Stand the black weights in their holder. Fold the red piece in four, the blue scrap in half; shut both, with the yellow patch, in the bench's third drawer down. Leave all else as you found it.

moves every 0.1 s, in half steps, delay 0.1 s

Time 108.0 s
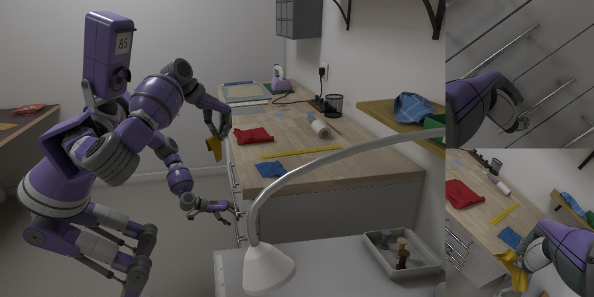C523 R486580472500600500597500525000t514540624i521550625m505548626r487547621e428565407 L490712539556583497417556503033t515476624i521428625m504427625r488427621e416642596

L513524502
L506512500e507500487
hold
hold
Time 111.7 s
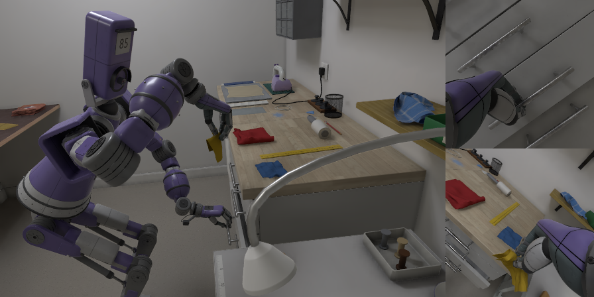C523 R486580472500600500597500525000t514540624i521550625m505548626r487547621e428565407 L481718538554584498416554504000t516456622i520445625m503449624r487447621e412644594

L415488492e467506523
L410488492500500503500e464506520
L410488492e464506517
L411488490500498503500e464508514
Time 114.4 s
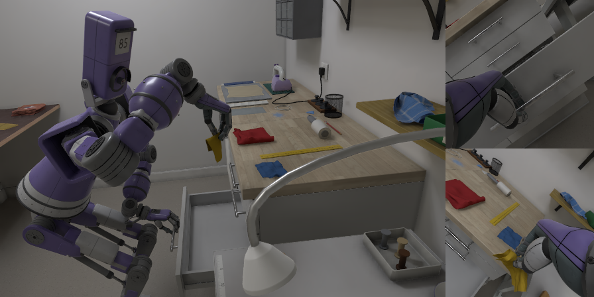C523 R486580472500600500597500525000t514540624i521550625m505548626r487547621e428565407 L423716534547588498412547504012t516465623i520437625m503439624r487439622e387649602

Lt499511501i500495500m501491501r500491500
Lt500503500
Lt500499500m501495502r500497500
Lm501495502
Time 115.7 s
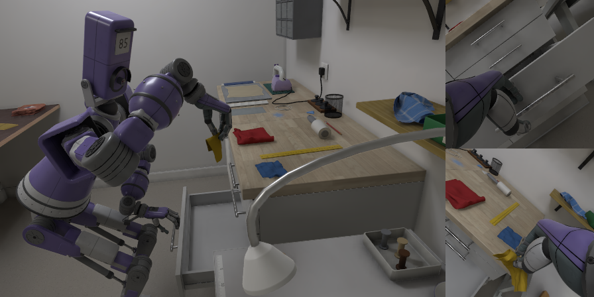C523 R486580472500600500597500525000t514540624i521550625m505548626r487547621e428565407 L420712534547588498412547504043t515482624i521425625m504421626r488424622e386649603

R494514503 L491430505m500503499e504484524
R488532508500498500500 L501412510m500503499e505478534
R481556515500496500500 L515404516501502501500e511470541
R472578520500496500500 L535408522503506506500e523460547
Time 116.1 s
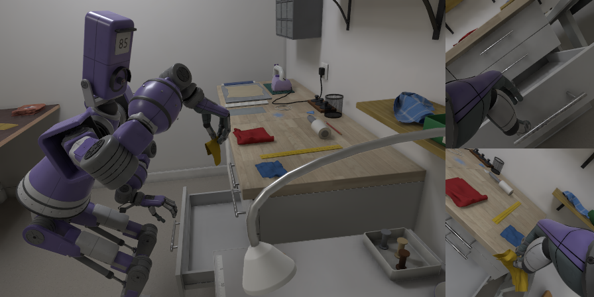C523 R484585473500600500596500526000t514540624i521550625m505548626r487547621e427567407 L419695536546589498411546504042t515482624i521425625m504424625r488424622e386645609

R468590522500496500500 L566436529502510511500e539446554
R468596524500494500500 L591464535502514517500e552432558
R474598522501494499500 L601480537504518519500e554426554
R477600519503496497500 L604484537504518519500e551422548
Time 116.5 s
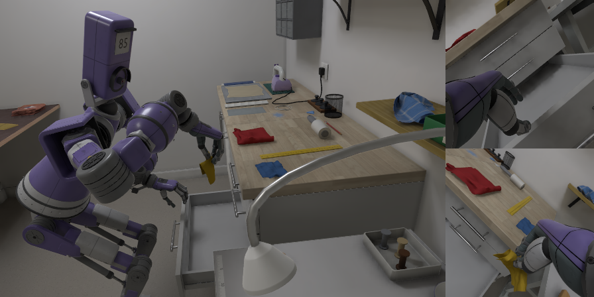C523 R477605478501600499595500530000t514540624i521550625m505548626r487547621e424573404 L435684543537593496408537513042t515482624i521425625m504424625r488424622e394634620

R481602515503498494500 L604480534502520520500e545420540
R488602511503498492500 L599470533502520520500e540420534
R494604508505498490500 L588448527504524519500e537416528
R497604506505498490500 L573428516505528514500e533418521
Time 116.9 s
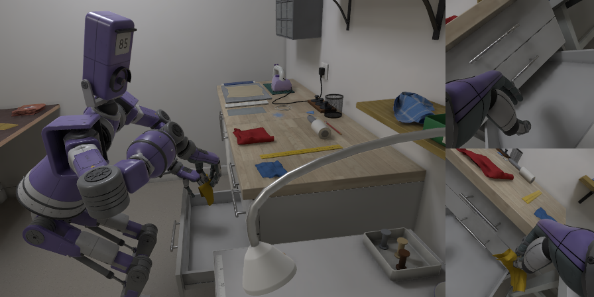C523 R474627482505600502595494532000t514540624i521550625m505548626r487547621e422582402 L456678550522597494407523528042t515482624i521425625m504424625r488424622e405617629

R500606503503500489500 L554410504505528511500e528422518
R503606503505500487500 L533400494503528509500e522426512
R503604503506500486500 L519394488503528506500
R503606503503500486500 L512392486504526504500
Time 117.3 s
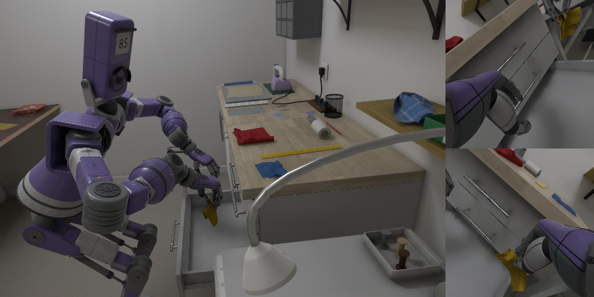C523 R474651483513599505594486532000t514539624i521550625m505548626r487547621e420592402 L466658550514599494414515548042t515482624i521425625m504424625r488424622e411599633

R504606504503500486500 L510394485504526504500
R506606503505500487500 L510396485503526503500
R504604502505500487500e499556520 L509394483503526503500e516438496
R503602503503500486500e501556524 L510396485504526504500e517440492
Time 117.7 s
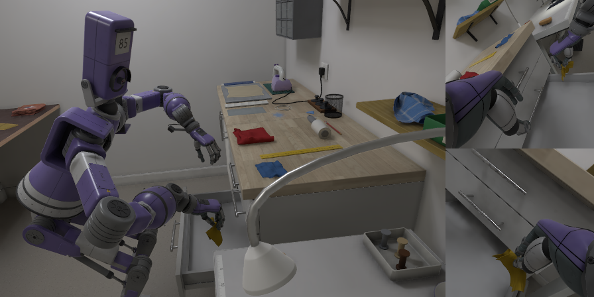C523 R475674483522597508592476531000t514539624i521550625m505548626r487547621e419605404 L469634547511599494425512565042t515482624i521425625m504424625r488424622e414586634

R506602503503500486500e496560528 L513396485504528504500e519446488
R510600505505500487500e495562532 L517398486503528506500
R518592508e502558537 L533402488503530506500
R529582511502500496500e510552543 L551408490504534504500
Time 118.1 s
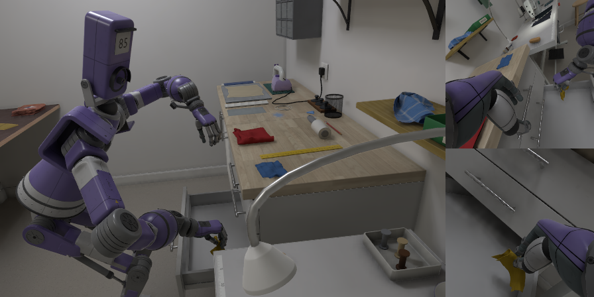C523 R477696485531595511589467531000t514539624i521550625m505548626r487547621e419617410 L472612544507600495440508579042t515482624i521425625m504424625r488424622e418574631

R539568513e514544544 L572428495504534504500
R541562514e518538546 L589448501503534503500
R543552514 L602470506503532503500
R543540514 L607484509504528502500
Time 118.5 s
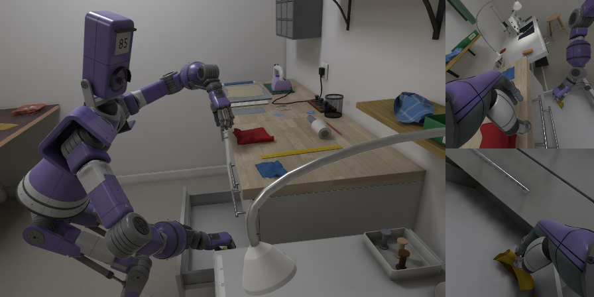C523 R485711487532594511589466531000t514539624i521550625m505548626r487547621e422627420 L489597543503600497462504592042t515482624i521425625m504424625r488424622e430568622

R535528511 L603494510504524502500
R527520511 L599500511504522502500
R517512506 L589514510503520500500
R507504502 L576536511503518500500
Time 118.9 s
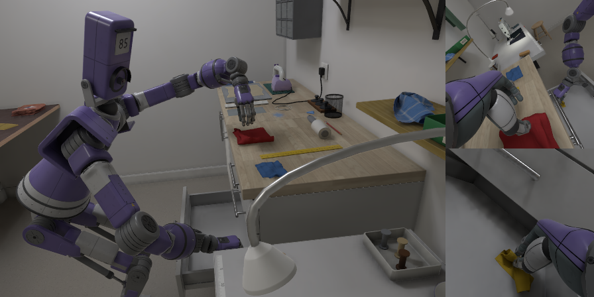C523 R492717490532594511589466530000t514539624i521550625m505548626r487547621e425632427 L510596545500600498480502598042t515481624i521425625m504424625r488424622e444569603

L549544509504512499500
L523546504
L507530504
L501512504
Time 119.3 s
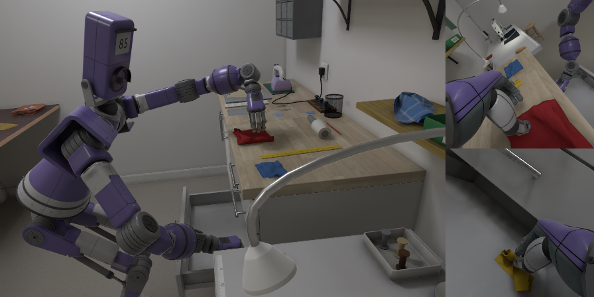C523 R493717490532594511589466530000t514539624i521550625m505548626r487547621e425632428 L519605545500600500488500599042t515481624i521425625m504424625r488424622e451571589

hold
hold
R500498500 L500514500t500502500i500498500m500499500r500498500e501500504
R500496500t504527487i498487493m500495495r500503501 L500530500t500505500i500495500m500495500r500495500e500508508
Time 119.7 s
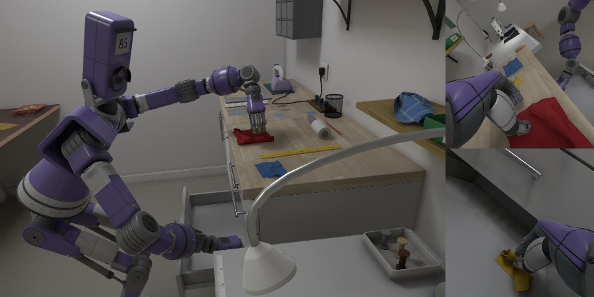C523 R493717490532594511589466530000t514539624i521550625m505548626r487547621e425632428 L519606546500600500487500599042t515482624i521425625m504424625r488424622e451572590

R500496500t502507496i499503499m499508499r500509500 L499542501
R501496499t501488500i500516500m500519500r499520502 L499548501m500497500
R500496500t502481501i502519500m500522501r500523501 L499542501
R500494500t501478502i501519500m501517501r500515499 L500530500
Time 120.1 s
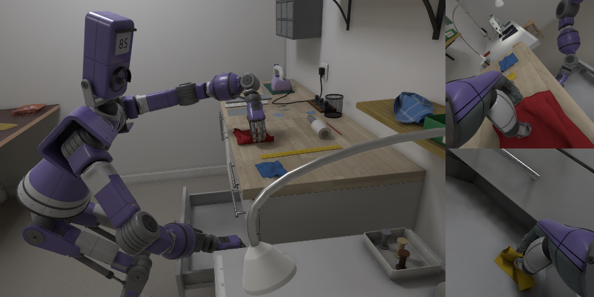C523 R493717490532594511589466530007t515537623i520559625m504560625r487561623e425632428 L519615546500600500487500599051t515486624i521420625m504420625r488419622e450576592

R500494500t500489501i500510500m500508500r501507498 L500516500
R500496500t500497500i500503500m500502500 L500506500
Rr500501500
Ri500499500 Lt500500501
hold
